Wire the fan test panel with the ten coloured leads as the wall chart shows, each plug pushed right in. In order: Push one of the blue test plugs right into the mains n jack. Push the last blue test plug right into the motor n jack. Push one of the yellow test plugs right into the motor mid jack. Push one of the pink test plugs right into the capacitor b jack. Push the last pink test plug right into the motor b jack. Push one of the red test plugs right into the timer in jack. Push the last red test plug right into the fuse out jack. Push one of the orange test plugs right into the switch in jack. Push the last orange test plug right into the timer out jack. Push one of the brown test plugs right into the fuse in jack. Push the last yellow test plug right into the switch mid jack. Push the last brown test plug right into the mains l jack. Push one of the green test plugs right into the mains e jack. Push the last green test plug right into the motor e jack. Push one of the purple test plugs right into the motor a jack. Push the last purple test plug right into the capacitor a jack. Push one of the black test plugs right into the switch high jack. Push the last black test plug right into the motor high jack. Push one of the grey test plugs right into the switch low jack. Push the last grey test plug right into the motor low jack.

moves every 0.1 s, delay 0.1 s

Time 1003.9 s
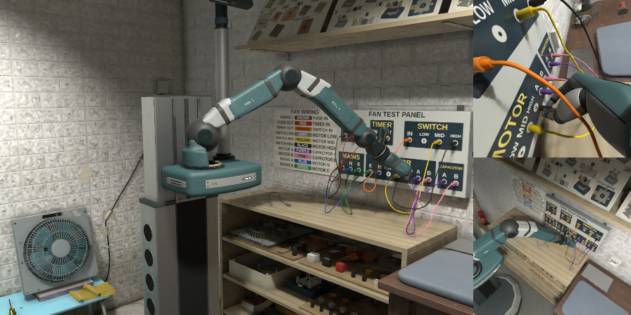C507 R656568640545557569558540429000t516536624i516558626m507544566e543477612

hold
R501500501t501507498i501493498
Rt501508498i501492498m500500499
Ri501491497m500500498
Rt502509498i502490497m500500497
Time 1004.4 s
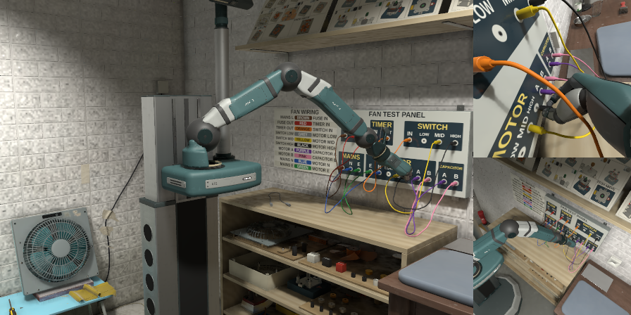C507 R656568640545557569558540429000t515536624i516558626m507544567e543477612

Rt502511497i502488496
R501499502m500501498
hold
R501500502
R501500503
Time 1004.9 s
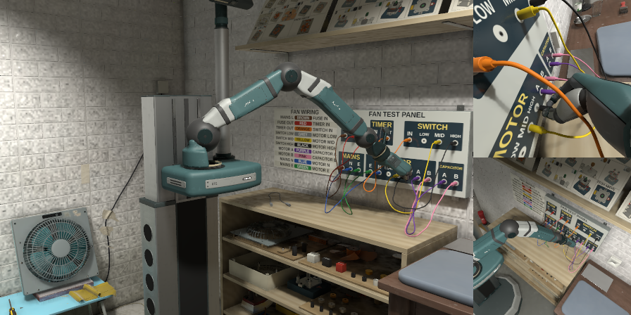C507 R656568640545557569558540429000t515536625i516557626m507545564e543477612

hold
hold
hold
R502500502
R503500503t503512496i502488496m500500499
R503500503500500500500
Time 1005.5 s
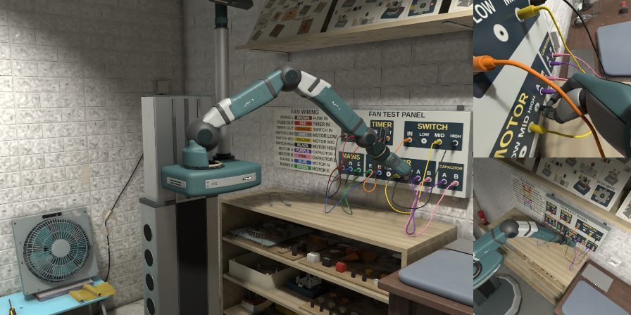C507 R656568641545557569558540429000t515536625i516557626m507545563e543478612

R502500503
Rt502512496
hold
hold
hold
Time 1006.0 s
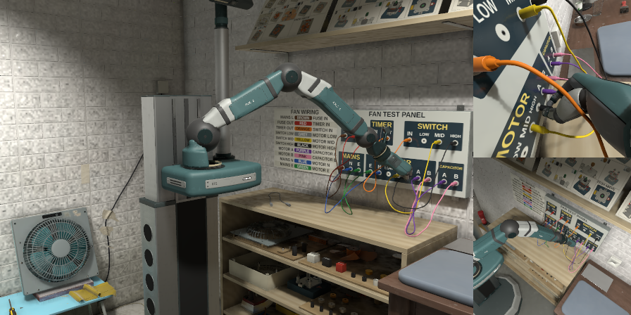C507 R657568641545557569558540429000t515537624i516558626m507545563e544478612

hold
hold
R500500500
hold
hold
hold
R500500500
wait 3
Rt501508498i501491497
Rt500502499i500497499
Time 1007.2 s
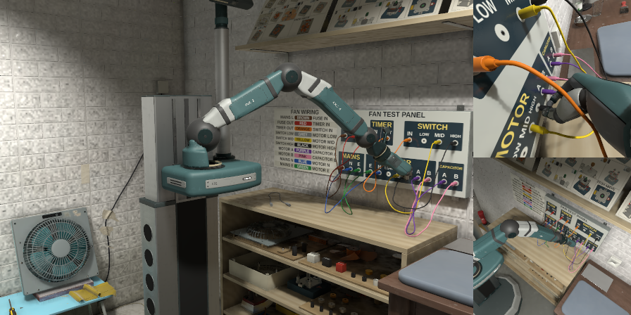C507 R657568641545557569558540429000t515536625i516558626m507545563e543478612

Rt500499500i500501500
Rt500497500i499503500
Rt500495500i499506500m500500501
Rt500495500m500500502
Rt500497500i500503500m500499507
Rm500499504
R498500499i500499500m499499507
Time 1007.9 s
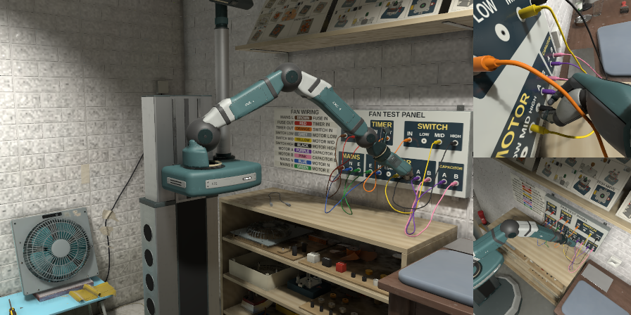C507 R657568641545557569558540429009t515530625i515564626m507545565e544478612

R493503494502502496500
R489506491504504494500m500500505
R492504493503503496500
Rm500500502
hold
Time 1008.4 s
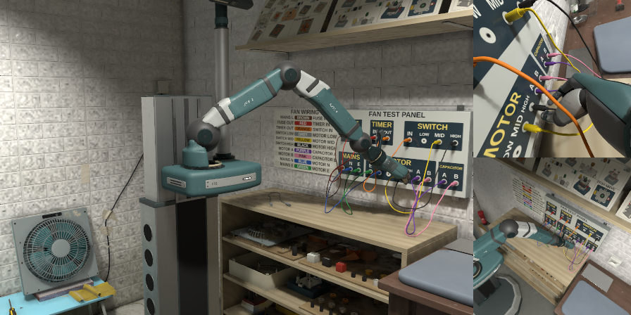C507 R654570639550551570558540429008t515530625i515563626m506544573e543476611

Rt500506500i501493500
hold
Rt500506500i501492500
R500500501t500505500i501492499
Rt500505500
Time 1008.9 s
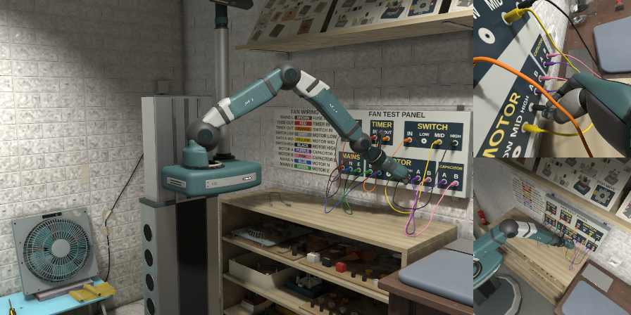C507 R654570638550551570558540429000t515535625i516557626m506544574e543476611

Rt501504499i501494498
Rt501513496i502485495m500500498
Rt502520492i504479491m500500497
Rt502522491i504477490m500500497
Rt503523491i505476490m500500497
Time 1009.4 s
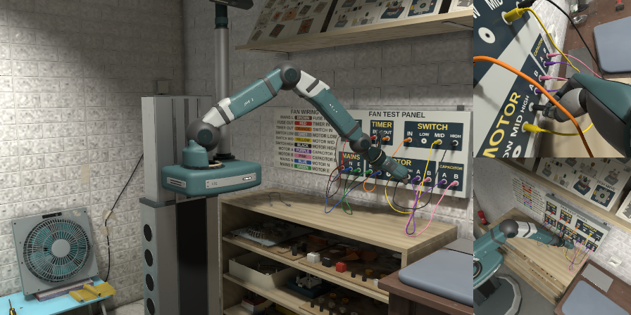C507 R654570639550551570558540429000t515537625i516553626m506544572e543476611

R501499501m500500497
R503499502m500500497
R504498503m500500497
R505499505500499500500m500500497
R507499507
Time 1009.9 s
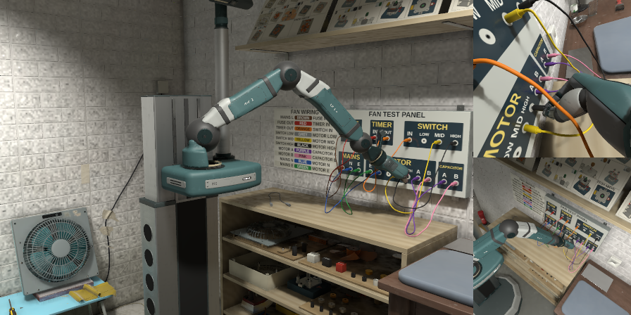C507 R654569638550551570558540429000t514538625i516552626m506544568e543477611

R509498508m500500497
R510498509
R510497511500499499500
R511497513m500501498
hold
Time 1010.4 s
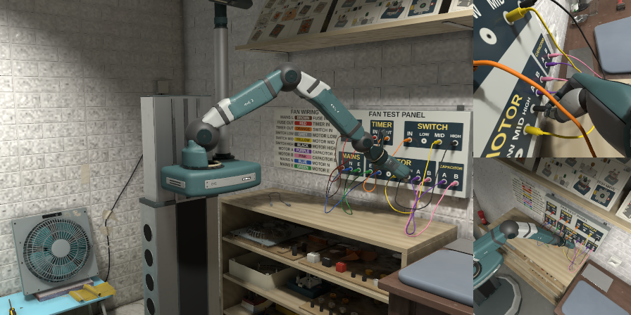C507 R655569639549552570558540429000t511538624i516552626m506544564e543478612

R510498512
hold
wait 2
R509497510
R509497509
R507497508i504478490
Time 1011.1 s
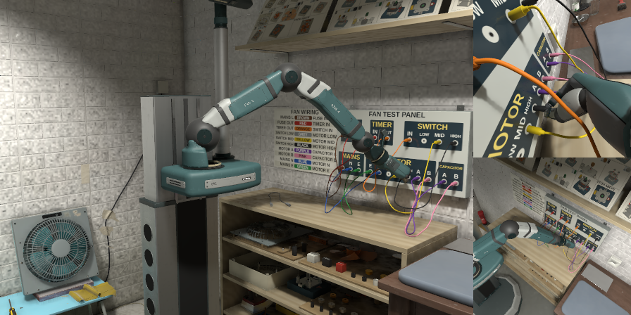C507 R656569640549552570558540429000t510538624i517552626m506545563e544478612

R503499505t506514495i502488495m500499504
R499499503t505501499i500502499m500500507
R499499503500500499500t504494500i498513501m500499510
R499498500t504495500i499509500
R494495493500501500500t503489500i499513499m500500505
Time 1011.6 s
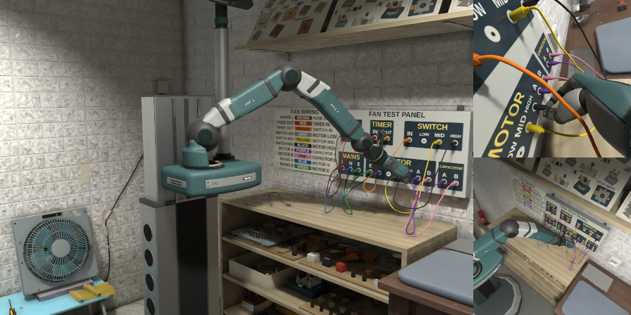C507 R655569640550552570559539429001t514535624i516559626m506544571e543477612

R487492484500502500500t501493500i500507499m500500502
R478489476500503500500i500504500
R471488471499503500500t499499500
R463490471497502500500
R458493474495500500500
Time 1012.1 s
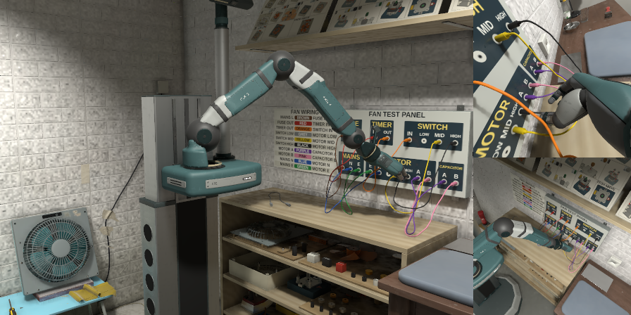C507 R645564629553552567556538426013t515527624i515567626m506544574e537469608

R455496478492496501500
R456499482488493502500
R460501488486490502500
R465503494486489502500
R470505497486488503500
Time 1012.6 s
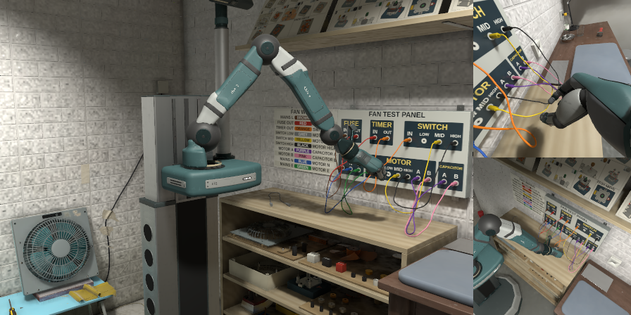C507 R622564618545565561563525427013t515527624i515567626m506544574e524456603

R473505500487487503500
R475505503487487502500
R477505505488487502500
R478505508488486502500
R480505510489486502500
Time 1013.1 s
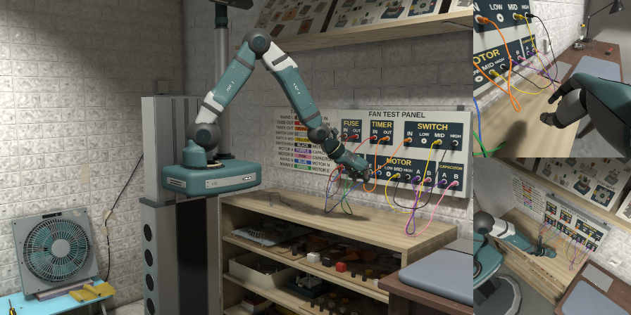C507 R607567619528581552579512440013t515527624i515567626m506544574e518452603

R481506513489486502500
R483506515490485501500
R484506517490485501500
R484506518490485501500
R484507518490484501500
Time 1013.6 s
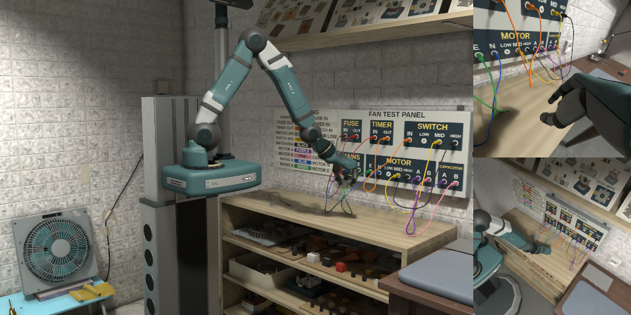C507 R597571626513590540592503462013t515527624i515567626m506544574e514450605

R485507519490484500500
R485506519491484500500
R485506519491485500500
R485506519491484500500
R485507519491484500500
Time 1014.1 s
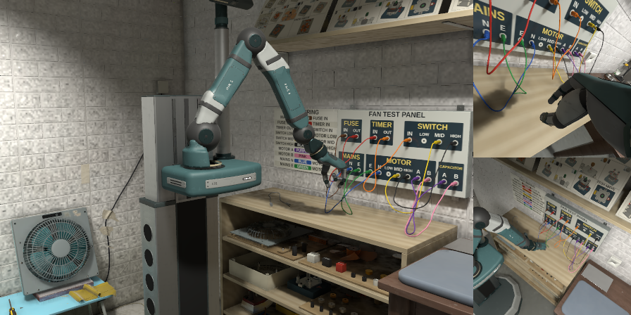C507 R588575634503597526600499491013t515527624i515567626m506544574e513450609

R485507519492484500500
R485506518492484500500
R485506517492484499500
R486505516493486499500
R489504514495489500500
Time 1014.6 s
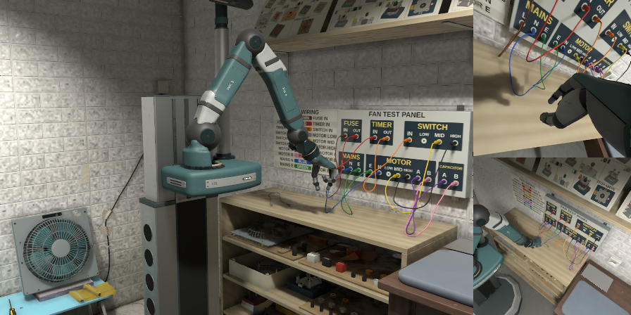C507 R580578643499600510598499521013t515527624i515567626m506544574e513450613

R492503510496492500500
R496502506498495500500
hold
hold
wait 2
B498500500
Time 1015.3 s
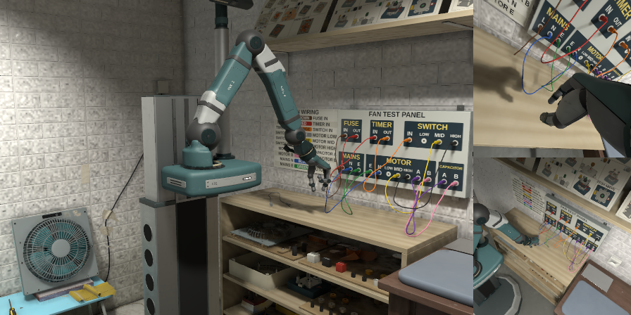C507 R578580646498600505595500531013t515527624i515567626m506544574e512450615

B490500500
R499499500 B477500501
B463500501
B452500501
B444500501
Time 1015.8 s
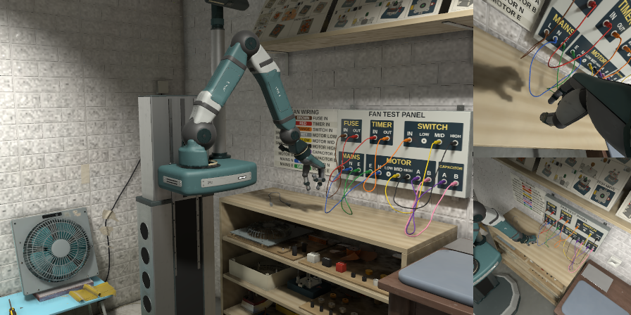C507 R572579653498600505595500531013t515527624i515567626m506544574e506450622

B440500501
B440500501
B445500501
B453500501
B464500501
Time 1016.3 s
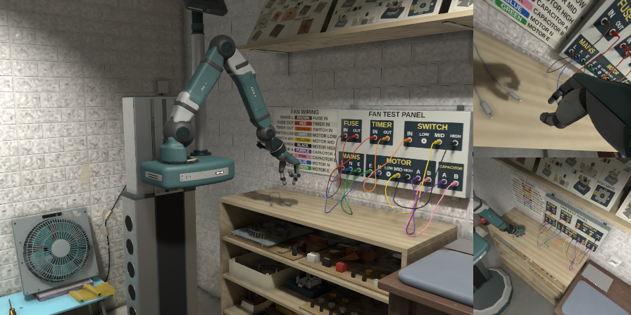C507 R552579678498600504595500531013t515527624i515567626m506544574e487450646

B477500501
hold
hold
hold
hold
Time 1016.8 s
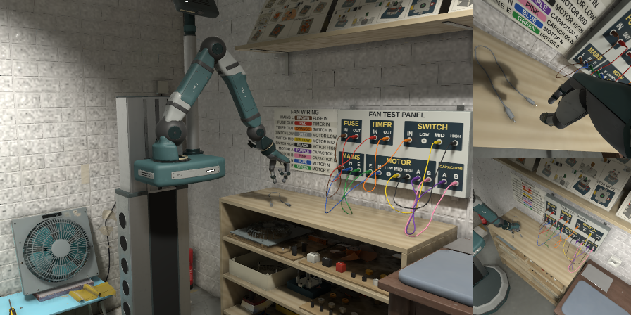C507 R545579686498600505595500532013t515527624i515567626m506544574e480450655

hold
hold
R501501500
R505508506500499500500
R511516512500498500500
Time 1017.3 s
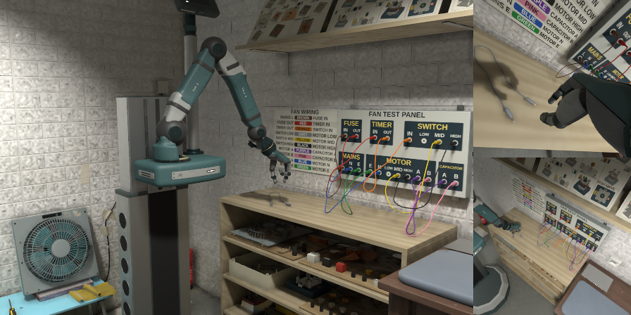C507 R545580686498600505595500532013t515527624i515567626m506544574e480450655

R518524517499497500500
R522529521499496499500
R522530522499496499500
R520529521499496499500
R516523517500497499500
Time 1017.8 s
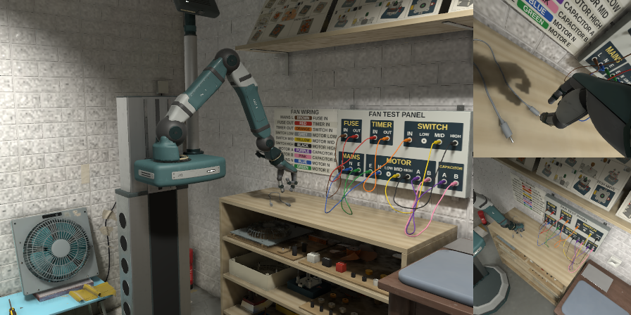C507 R555592695498600503593501537013t515527624i515567626m506544574e494461663

R511516512
R505507506500499499500
hold
R500500500
hold
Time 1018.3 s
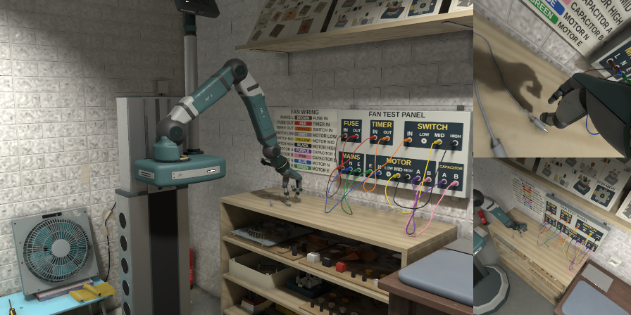C507 R560600701499600502592500540013t515527624i515567626m506544574e499469667

R499501499
R492505493499499499500
R486510488497497499500
R489515490497497499500
R495517495
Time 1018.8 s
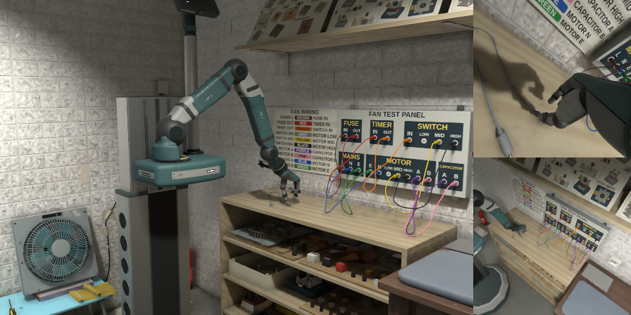C507 R557602698500600501591500542013t515527624i515567626m506544574e500469667

R498511498
R499503499
hold
hold
Rt500505500i500495500
hold
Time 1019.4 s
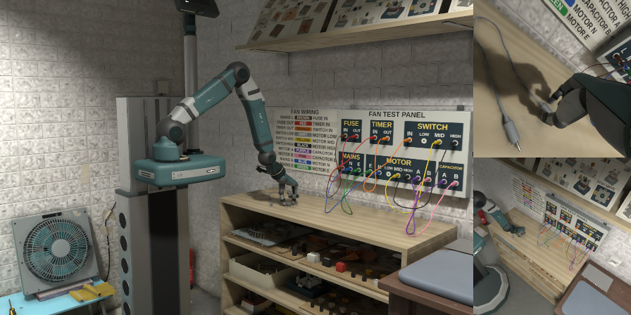C507 R556606697501600500590499543013t515527624i516567625m506544574e502472667

Ri500494500
Rt500504500i500493499
Rt500504500i501492499
Rt500504500i501493499
Rt500504500i501494500
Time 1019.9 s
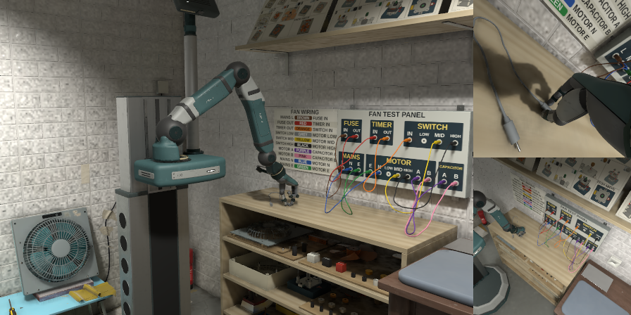C507 R556606697501600500590499543003t515533624i515561626m506544574e502472667

Rt500501500i500499500
Rt500504498i501495498m500500499
Rt500508497i501492497m500500497
R499502500499499500500t500509497i501491497
R500502502496494498500m500500497
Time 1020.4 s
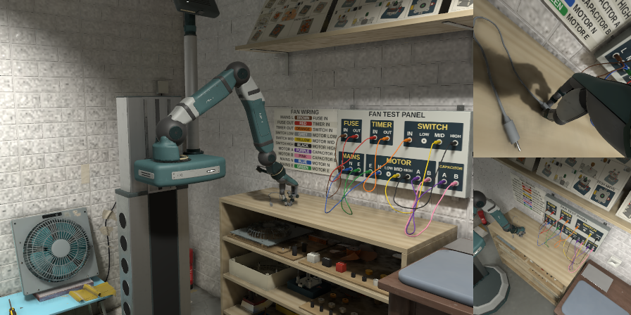C507 R556606697501600500590500543001t515535624i516558625m506544573e502472667

R502501504493488496500t501508498m500500497
R503501505491486495500m500500497
R503501505491485495500m500500497
R502501505491485494500
R502501505492486493500m500500497
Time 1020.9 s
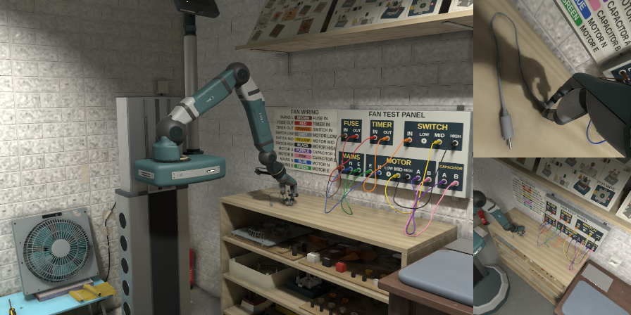C507 R557606698509599489580500560000t515535624i516556625m506544569e502472669

R502502505492486492500
R502502505492486492500
R502502505493486491500t502509497m500500497
R503502505493487490500
R502502504493487490500
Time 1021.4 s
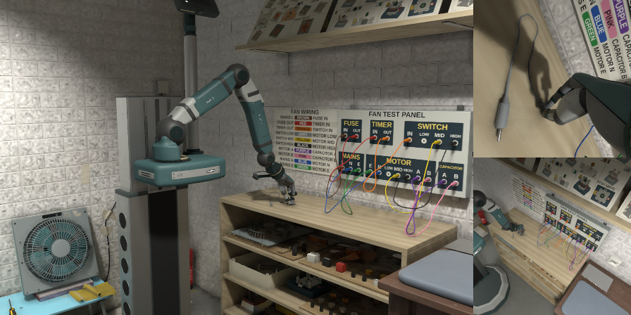C507 R559606700527594479561500579001t515535624i516556625m507544565e502474671

R502502504493487490500
R501502504494488489500
R502502504494488488500
R502502504494489487500
R502503503495490487500
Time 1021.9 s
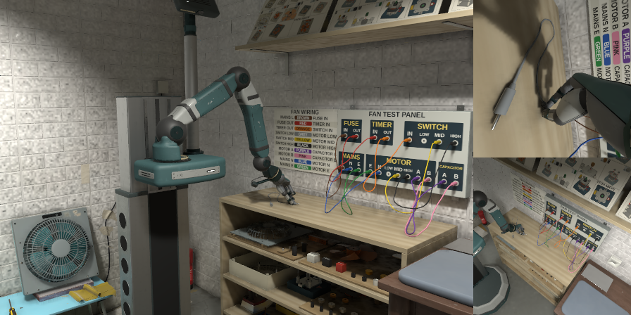C507 R561606702550583477541500591000t515535624i516556625m507544563e502476673

R501503503495490486500
R501503503495491486500
R502503503496492485500
R502504503497493486500t502507498i501495498m500501499
R501503502498496491500t500502500i500498500m500501500
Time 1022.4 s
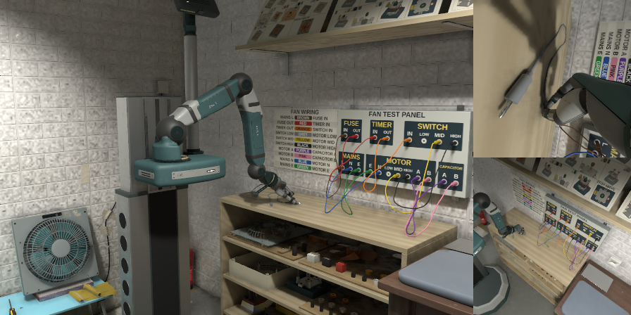C507 R563607704573565481525500597000t515535624i516557625m507544563e505483677

R500501501t500499500i500501500m500499500
Rt500498500i500501500m500499501
hold
hold
hold
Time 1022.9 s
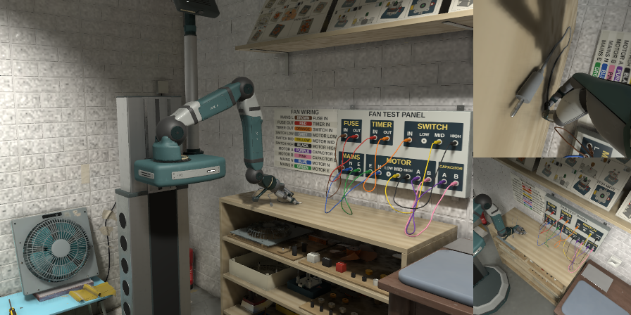C507 R563607704579559483521500598003t514533624i516559625m507544564e506486678

R498501500i500501500
R497501501500499500500t501504500m500500510
R497501501
Rt501502500
Rt501502499i501496499
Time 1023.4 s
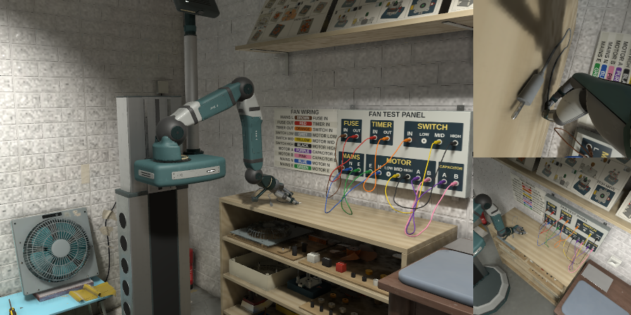C507 R563607705579559483521500598002t515535624i516560625m507543571e506486678

Rt501505498i501492497m500500498
Rt501507498i502490497m500500497
Rm500500497
Rm500500497
Rt501507498m500500497
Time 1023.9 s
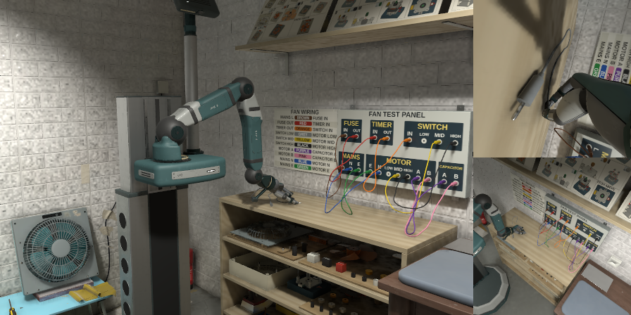C507 R563607705579559484521500598001t515535624i516558625m507544571e506486678

Rm500500497
Rm500500497
R499500499t501509497i501490497m500500497
R498496499t501512496i502487495m500500497
R497490500t501510497i502489496m500500497
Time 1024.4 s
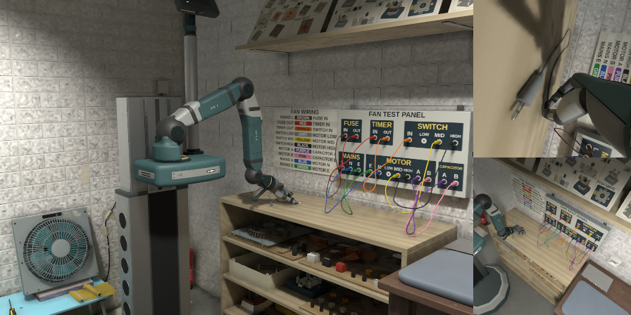C507 R562607705579559484521500598000t515535624i516558625m507544566e506486678

R498484501t501506498i501494498
R499483501t501505499i501496499m500501499
R499489500
hold
hold
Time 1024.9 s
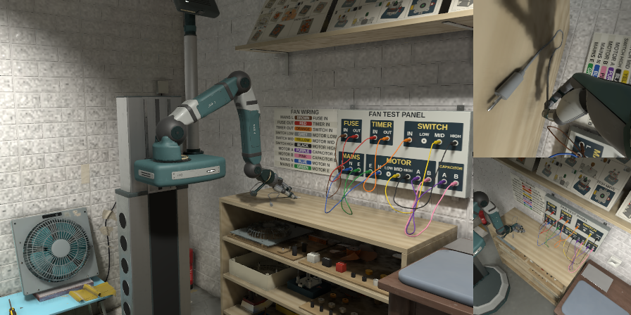C507 R561601705579559484520500598001t515535624i516558625m507545564e503480677

hold
hold
R497493493498500501500
R493486485495500503500i500493498
R491481477493501504500
R491478472493502505500
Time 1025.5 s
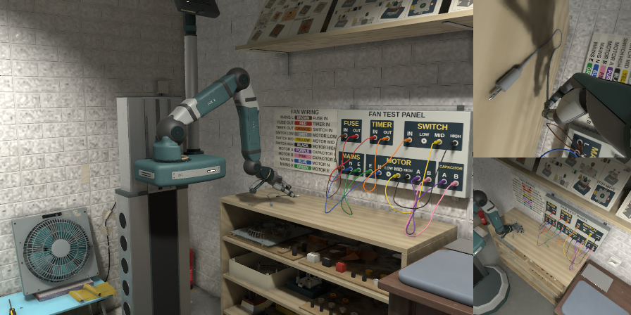C507 R560598702578560482520504598001t515535624i516558625m507545564e501475674

R493479468493503506500t500507498i501493498
R495482465493504506500t501509497i502492497
R497485463493504505500t501510497i502490497
R499488463494504504500t501508497i501492497m500500499
R500491469495504504500t501506498i501493498
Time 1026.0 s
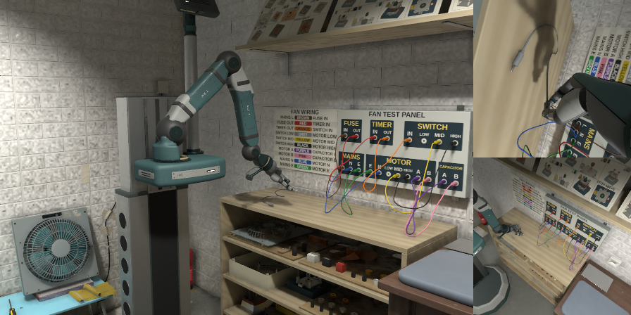C507 R556588685571564470524518595001t515535624i517557625m507545564e493461663

R501493476496503503500i501494498
R501496486498502502500
Rm500500501
Ri500494498
hold
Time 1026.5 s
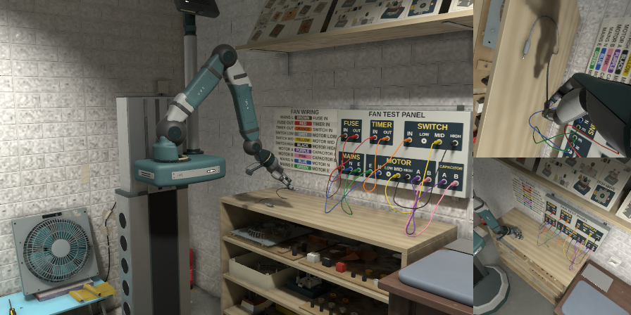C507 R556585674566565463528525593001t515535624i517557625m507545563e490457657

R500499499
B501500500
B507500500
B518500500
B529500501
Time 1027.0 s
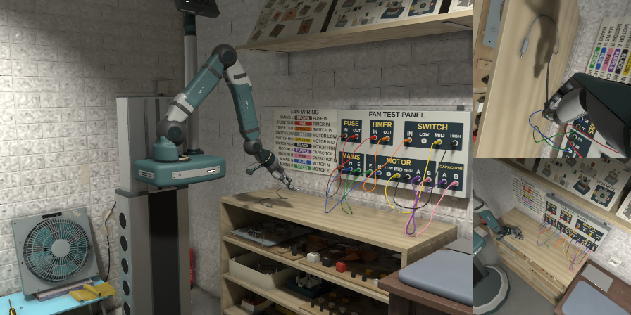C507 R556584674566565463528525593001t515535624i516557625m507545564e490457656

B539500501
B548500501
B555500501
B560500501
B564500501
